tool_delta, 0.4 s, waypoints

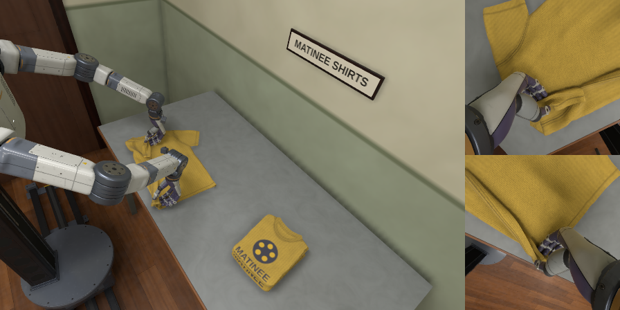R -228 989 700, -66 64 -40, 54 77 33, 19, tips 15 30 124, 21 64 126, 4 64 125, -12 64 121, -28 66 109. L -335 989 1039, -60 71 -37, -61 -70 -37, 21, tips 15 -29 124, 21 -64 125, 4 -64 125, -13 -64 122, -28 -66 109. Base. Camera 1026, 6 71 70, 100 -8 0

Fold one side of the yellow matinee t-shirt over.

R501495500496500500514t500492500i500508500m500507500r500508500l500508500 L500506501504500500513t500507500i500493500m500494500r500493500l500492500 B500500500
